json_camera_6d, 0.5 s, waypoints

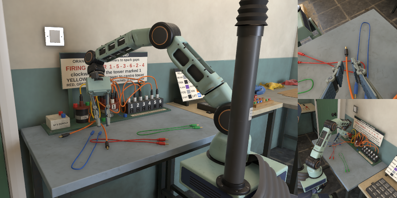R -183 88 921, 19 93 -30, -93 7 -36, 24. Base. Camera 387, 2 -97 -23
{"arm": {"position": [-0.183, 0.088, 0.921], "rotation": [0.315, -0.350, -0.882, -0.930, 0.073, -0.361], "gripper": 0.024}, "base": [0.000, 0.000, 0.000]}

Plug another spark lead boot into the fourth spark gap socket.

{"arm": {"position": [-0.164, 0.131, 0.885], "rotation": [0.236, -0.170, -0.957, -0.968, 0.042, -0.247], "gripper": 0.024}, "base": [0.000, 0.000, 0.000]}
